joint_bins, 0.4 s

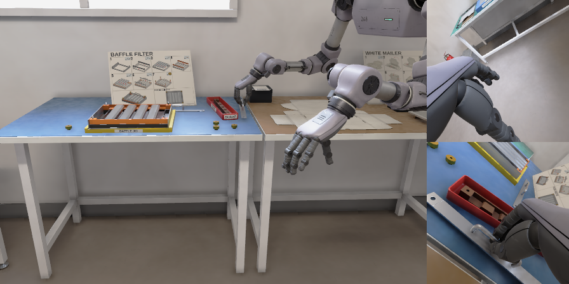R joints -15 32 111 17 -59 24, 418 -423 822, 0 0 -100, 99 -16 0, 0, tips 16 43 123, 21 55 125, 5 52 124, -11 50 122, -29 53 108. L joints 22 22 84 23 -70 -2, 594 425 885, 0 0 -100, -100 0 0, 96, tips 15 12 123, 26 -105 124, 5 -106 125, -16 -106 122, -40 -102 103. Torso joints 480. Base. Camera 1057 1102 1225, -29 -89 -34, -95 30 1

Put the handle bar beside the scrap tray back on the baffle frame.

129 156 141 169 127 103 0 128 128 128 128 128 128 128 128 128 128 128 128 128 128 128 128 128 128 128 128 128 255 128 128 128 128 128 128 128 128 128 128 128 128 128 128 128 128 128 128 128
